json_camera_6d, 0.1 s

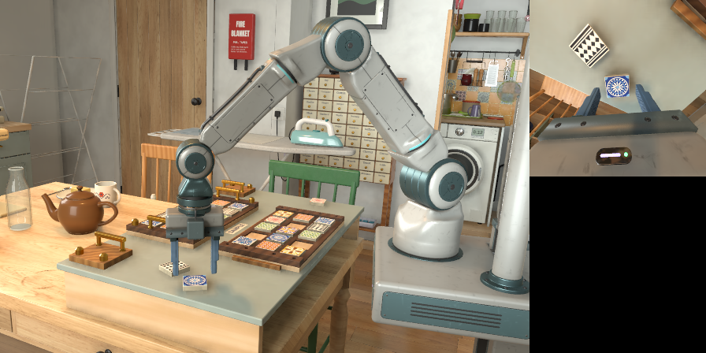R -142 184 962, -3 97 24, 98 -1 18, 64. Base. Camera 556, 4 -97 -23
{"arm": {"position": [-0.142, 0.184, 0.962], "rotation": [-0.181, -0.239, 0.954, 0.983, -0.011, 0.184], "gripper": 0.064}, "base": [0.000, 0.000, 0.000]}

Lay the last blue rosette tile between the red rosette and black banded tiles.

{"arm": {"position": [-0.141, 0.187, 0.962], "rotation": [-0.180, -0.239, 0.954, 0.983, -0.010, 0.183], "gripper": 0.064}, "base": [0.000, 0.000, 0.000]}
